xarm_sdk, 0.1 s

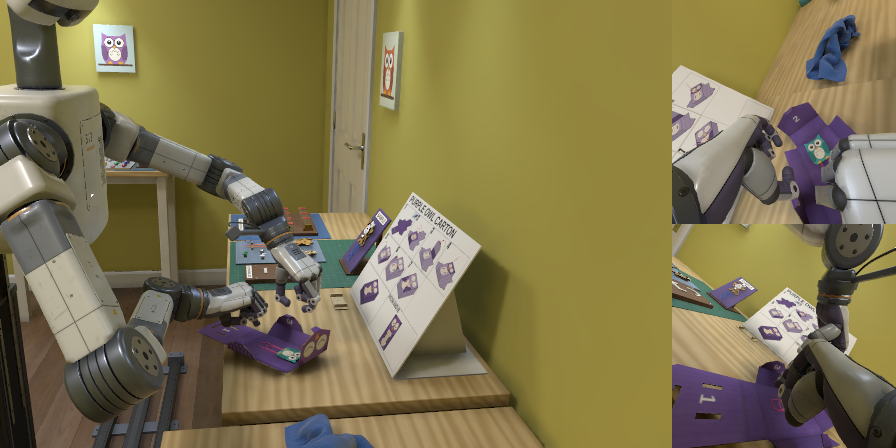R 424 4 48, 56 22 -80, 75 28 60, 0, tips 21 43 81, 18 44 123, 6 44 74, -10 40 66, -23 39 59. L 503 -28 85, 3 -1 -100, -67 74 -3, 20, tips 17 -23 107, 17 -71 107, 6 -44 74, -10 -40 66, -22 -39 60. Base. Camera 388 -1114 593, 17 94 -28, 99 -16 3
right.set_servo_cartesian([423.6, 3.5, 48.0, 143.1, -0.4, 110.7])
right.set_gripper_position(0)
right.move_thumb(21.0, 43.3, 80.5)
right.move_index(17.9, 44.2, 123.2)
right.move_middle(6.0, 43.8, 74.4)
right.move_ring(-10.2, 39.9, 66.1)
right.move_little(-22.5, 38.7, 59.3)
left.set_servo_cartesian([503.0, -28.3, 84.5, -178.4, 0.5, -137.6])
left.set_gripper_position(174)
left.move_thumb(17.1, -22.7, 106.8)
left.move_index(16.9, -71.1, 107.2)
left.move_middle(6.4, -43.6, 73.8)
left.move_ring(-10.2, -40.0, 66.0)
left.move_little(-21.6, -39.5, 59.6)
base.move(0.0, 0.0, 0.0)

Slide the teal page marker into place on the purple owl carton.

right.set_servo_cartesian([438.6, -17.1, 64.1, 142.6, -2.6, 109.7])
right.move_thumb(21.5, 44.1, 80.0)
right.move_index(17.8, 45.1, 123.1)
right.move_middle(6.2, 43.7, 75.1)
right.move_little(-22.5, 38.7, 59.2)
left.set_servo_cartesian([469.3, 14.8, 82.5, -177.7, 0.3, -137.6])
left.set_gripper_position(175)
left.move_thumb(17.1, -22.8, 106.8)
left.move_index(16.6, -71.5, 107.0)
left.move_middle(6.4, -43.1, 73.6)
left.move_ring(-10.2, -40.1, 65.7)
left.move_little(-21.4, -39.5, 59.6)
base.move(0.0, -0.1, 0.0)
